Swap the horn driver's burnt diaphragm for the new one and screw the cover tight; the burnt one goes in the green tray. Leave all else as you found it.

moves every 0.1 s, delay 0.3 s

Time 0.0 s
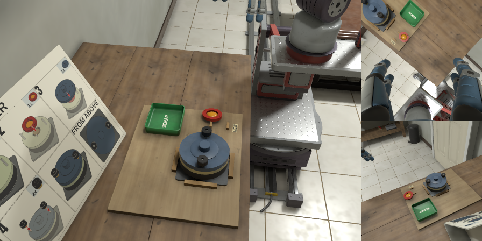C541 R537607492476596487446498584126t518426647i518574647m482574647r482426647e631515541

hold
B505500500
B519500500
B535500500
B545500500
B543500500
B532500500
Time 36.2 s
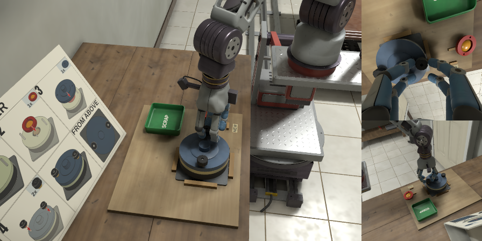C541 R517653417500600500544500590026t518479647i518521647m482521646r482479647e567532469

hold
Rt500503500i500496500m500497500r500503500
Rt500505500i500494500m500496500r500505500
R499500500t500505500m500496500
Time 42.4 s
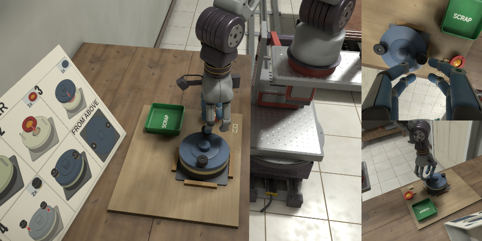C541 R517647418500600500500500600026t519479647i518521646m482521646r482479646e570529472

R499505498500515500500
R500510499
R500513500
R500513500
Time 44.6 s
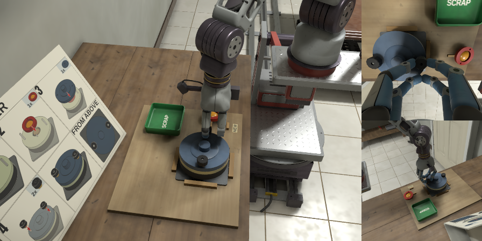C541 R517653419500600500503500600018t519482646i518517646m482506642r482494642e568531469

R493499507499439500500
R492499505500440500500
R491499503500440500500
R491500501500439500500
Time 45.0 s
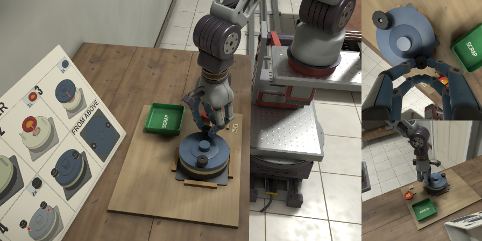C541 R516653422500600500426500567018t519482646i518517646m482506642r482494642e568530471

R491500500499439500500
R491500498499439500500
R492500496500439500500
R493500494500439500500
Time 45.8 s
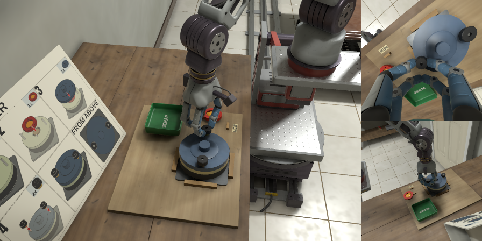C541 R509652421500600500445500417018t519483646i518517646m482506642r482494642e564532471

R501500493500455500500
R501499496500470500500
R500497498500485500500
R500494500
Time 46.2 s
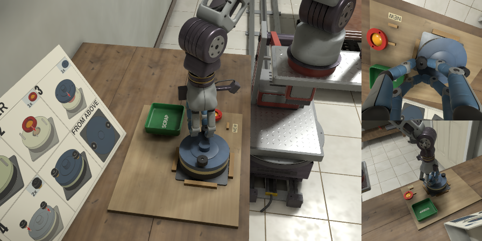C541 R509652418500600500523500403018t519483646i518517646m482506642r482494642e563534469

R500491500
R500489501
R500489500
R500492500
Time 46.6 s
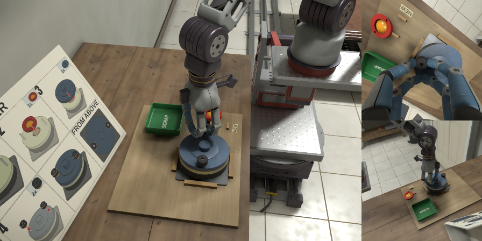C541 R509651417500600500542500409018t519483646i518517646m482506642r482494642e564534468

R500496500
hold
hold
R500500500
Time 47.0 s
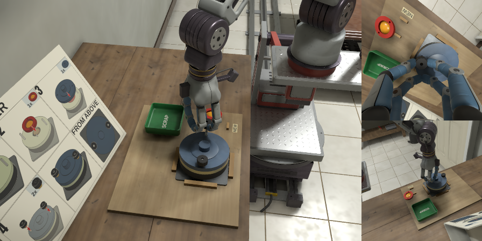C541 R509647417500600500541500409018t519483646i518517646m482506642r482494642e565532470

hold
R500498497500504500500
R500496493500510500500
R499497485500523500500
R498499478500535500500
R499501472500544500500
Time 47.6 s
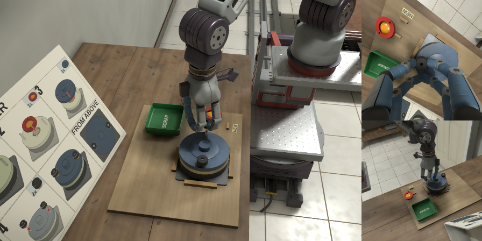C541 R509647417500600500540500408018t519483646i518517646m482506642r482494642e565532470

R499500469500549500500
R498500468500551500500i501478490
R498500468500551500500
R498500468500551500500
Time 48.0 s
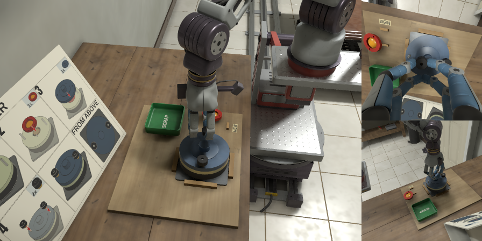C541 R508646409500600500496500400018t519483646i518517646m482506642r482494642e564535465

R499501468500551500500
R499501468500551500500
R499503468500551500500
R499513470500547501500i501478490
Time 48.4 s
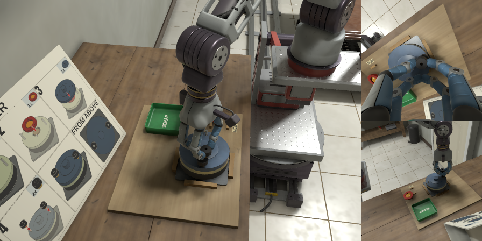C541 R507646396500600500431500427018t519483646i518517646m482506642r482494642e562541458

R498525475500541501500i501478490
R499537485500525500500i501478490
R500541495500510500500i501478490
R501535500i501478490
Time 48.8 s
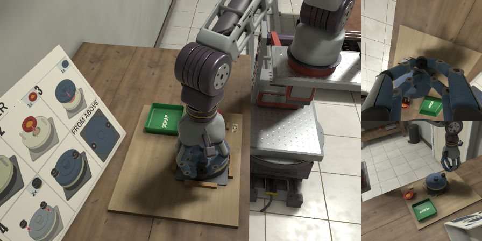C541 R506648383500600500401500490018t519483646i518517646m482506642r482494642e560548450

R500525500i501478490
R500515500499500500500i501478490
R500511501i501478490
Rt499516494i501478490
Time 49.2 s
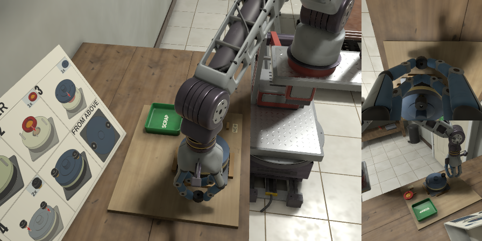C541 R506663379500600501401500512018t519483646i518517646m482506642r482494642e557557444

Ri502478490
Ri502478491
Ri502478490
Rt500512496i501483494m500493497r500508497
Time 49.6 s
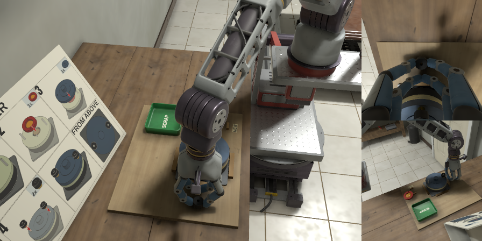C541 R506667379500600500401500512018t519483646i518517646m482506642r482494642e556558443

Rt500504499i500494498m500497499r500503499
Rt500499500i500501500m500501500r500499500
hold
Rt500499500
R500501500i500501500m500501500r500499500
Rt500497500i500503500m500503500r500497500
Rt500493500i500507500m500511502r500489502
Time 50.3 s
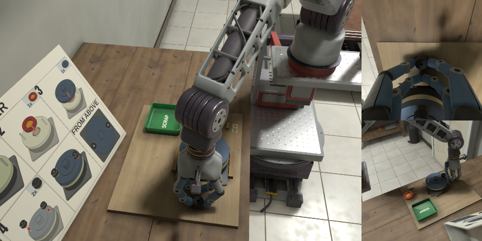C541 R506667379500600500401500512022t518481647i518519646m482507643r482493643e556558443

R500499500t500493500i500508501m500514503r500486503
R500494500t500496499i500505500m500514503r500487503
R500486500i500502500r500491502
R500474500t500501500m500505501r500495501
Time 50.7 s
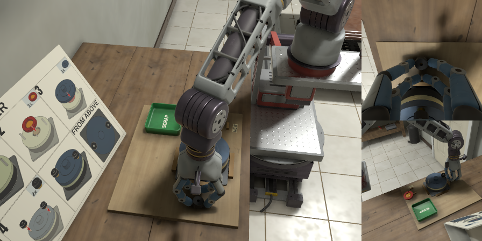C541 R506668379500600500401500512028t518478647i518521646m482510643r482489643e556559443

R500464500500502500500m500503501r500497501
R500459503500514500500
R501462507501528500500
R501474511501541500500r500499500
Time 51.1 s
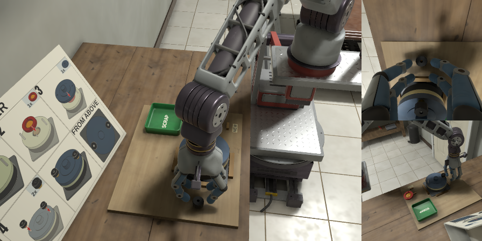C541 R506662379500600500401500512036t518474646i518526646m482524646r482476646e557556444

R502487514501550500500
R502496516500555500500
R503498515500557500500
R503500515500557500500
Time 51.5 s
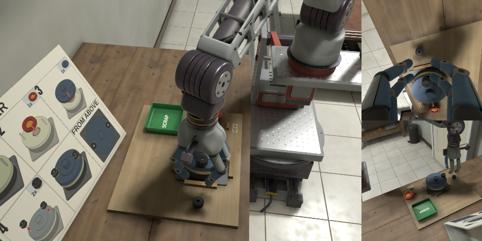C541 R507647381500600500411500545036t518474647i518526646m482525647r482475647e560549449

R502500515501556500500
R502500515501555500500
R502500514501553500500
R502499511500542500500
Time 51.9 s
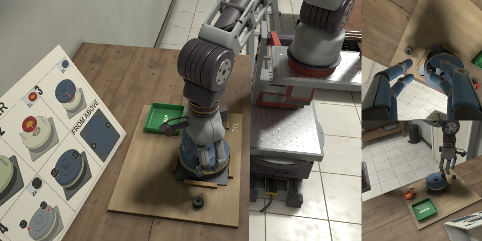C541 R508646388500600500470501595036t518474647i518526646m482525647r482474647e562544453

R501500507500528500500
R501500503500514500500
hold
R500500500
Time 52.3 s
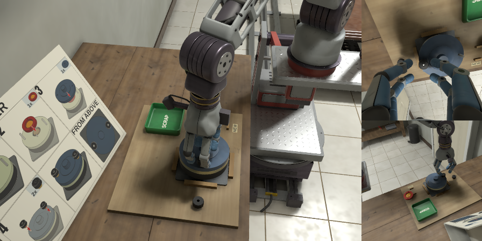C541 R509646393500600500540500592036t518474647i518526646m482525647r482474647e563541457

hold
Rt500502500i500499500m500498500r500502500
R500503500t500504500i500496500m500496500r500505500
R500507500
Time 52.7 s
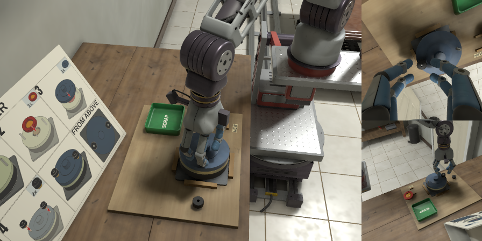C541 R509646394500600500551500586036t518474647i518526646m482525647r482474647e563541457

R500512500t500501500i500499500m500499500r500501500
R500515500t500506498i500493498m500492498r500507498
R500514500t500501500i500499500m500499500r500501500
R500510500t500502499i500497499m500496499r500504499
Rt500498501i500501501m500503501r500498501
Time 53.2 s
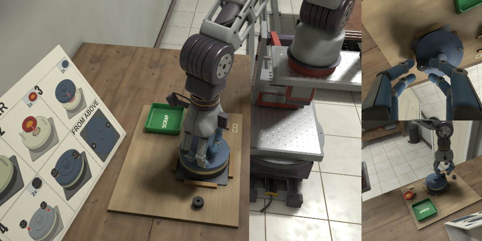C541 R509649394500600500551500586029t518478647i518523646m482522646r482478647e562542456

hold
R500500500
hold
Rt500501500i500499500m500499500r500501500
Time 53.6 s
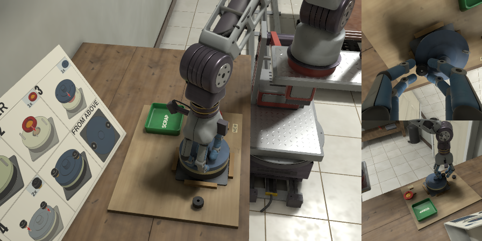C541 R509653394500600500551500586024t518480646i518520646m482519646r482481646e561543455

Rt500505500i500496500m500495500r500505500
hold
Rt500505500i500496500m500495500r500505500
Rt500505500i500496500m500495500r500505500
Rt500505500i500496500m500495500r500505500
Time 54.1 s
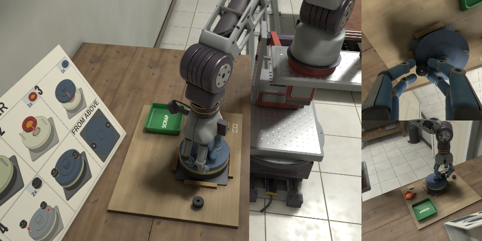C541 R509653394500600500551500586021t518482647i518519646m482519647r482482647e561543455

Rt500505500i500496500m500495500r500505500
Rt500505500i500496500m500495500r500505500
R500500500500499500500t500505500i500496500m500495500r500505500
Rt500505500i500496500m500495500r500505500
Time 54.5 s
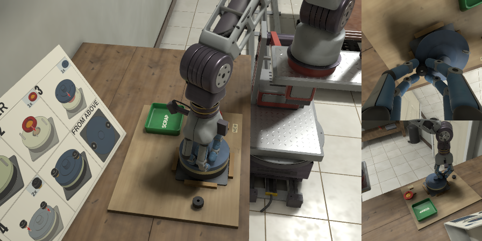C541 R509653394500600500551500586011t518488647i518515646m482513647r482488647e561543455

R500500500500498500500t500504500i500496500m500495500r500505500
R501500500500493500500i500496501m500499500r500500499
R501500500500484500500i500496500m500500499
R500500500500466500500i500497500m500497499r500502499
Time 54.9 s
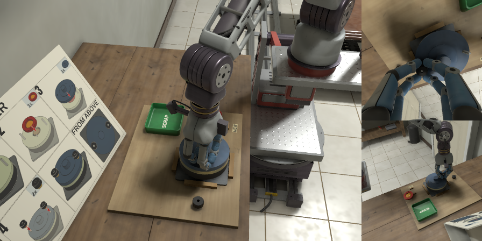C541 R509653394500600500550500587001t518493647i518510646m482509647r482492647e561543455

R500500500500449500500t500519489i500475485m500473484r500528485
R500500500500440500500t500532477i500458466m500456465r500545466
R500500500500439500500t500542461i500448442m500447441r500553441
R500500500499439500500t500539464i500450444m500448442
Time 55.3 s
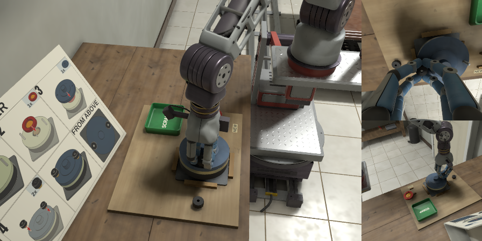C541 R509653394500600500518500598000t518494647i518508647m482507647r482493646e561543455

R500499500499439500500i500450445m500451445r500551443
R500499500500439500500
R500499500500439500500t499537466
R500499500500438499500
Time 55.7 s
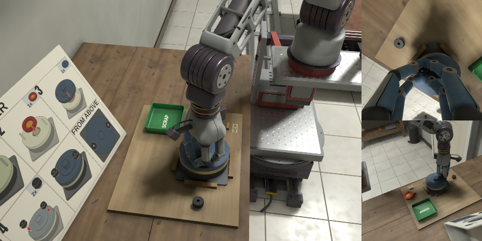C541 R509653394500600500437500578000t519499644i518505645m482502644r482496645e561543455

R499499500499438499500
R499500500499439500500
R500499500499439500500t500537466
R500500500500439500500t500533471i500448444
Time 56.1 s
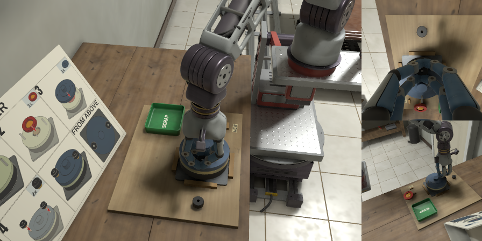C541 R509653394500600500400500502000t519499644i518506646m482502644r482495645e561543455

R499500500500439500500
R499500500500439500500i500448443
R500500500500438500500
R500500500500438500500
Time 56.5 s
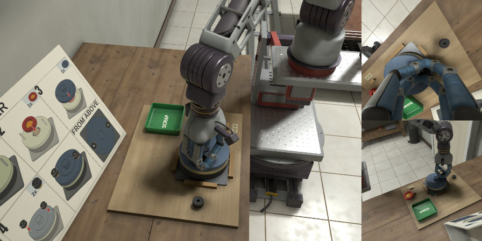C541 R509653394500600500434500425000t519503641i518507646m482502644r482494646e561543455

R500500500499439500500
R500500500500439499500i500446442
R500500500500439500500t500531472
R501500500500438500500
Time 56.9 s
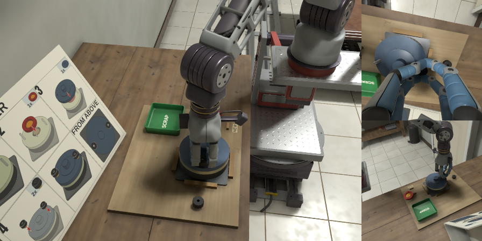C541 R509653394500600500515500401000t519505641i518509647m482502644r482494646e561543455

R501500500499438500500
R501500500500439500500
R500500500500439500500
R501500500500439500500
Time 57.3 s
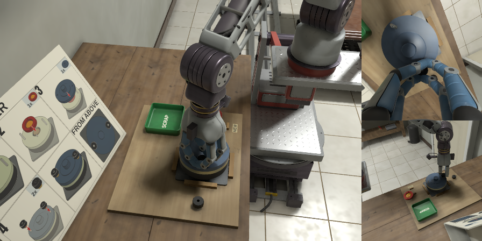C541 R509653394500600500585500447000t519505640i518510647m482502644r482494646e561543455

R500500501500441500500
R500500501500454500500
R500500501500470500500
R500500501500485500500
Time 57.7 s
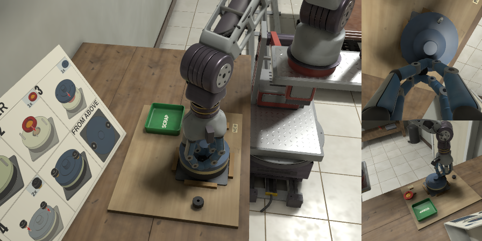C541 R509653394500600500595500530000t519505640i518510647m482502644r482494646e561543455

hold
hold
hold
Rt500527477i500447448m500453452r500551449
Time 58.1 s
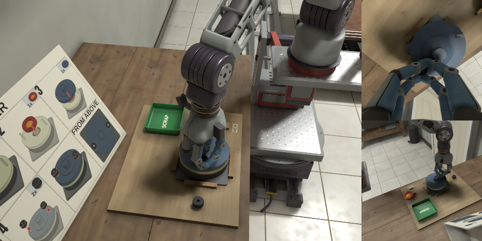C541 R509653394500600500577500564000t519505640i518510647m482502644r482494646e562543455

R499500500500502500500t500511492i500463474m500470478r500534476
R499500500500509500500t500489503i500492495m500500498r500504496
R500501500500518500500t500481506i500504500m500512502r500491501
R500501500500535500500
R500500500500551500500
R499500500500560500500t499495502
